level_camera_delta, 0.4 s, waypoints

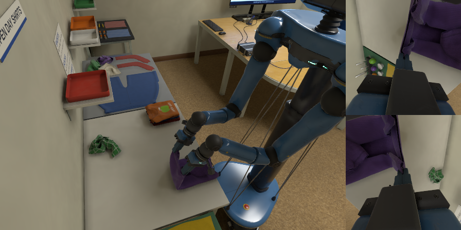R 39 878 669, -48 85 -22, -81 -52 -27, 4. L 84 879 541, -52 85 -13, 80 53 28, 4. Base. Camera 1023, 2 68 73, 100 -3 0

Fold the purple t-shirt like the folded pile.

R481501497500500500496 L480500498500500500496 B482504501
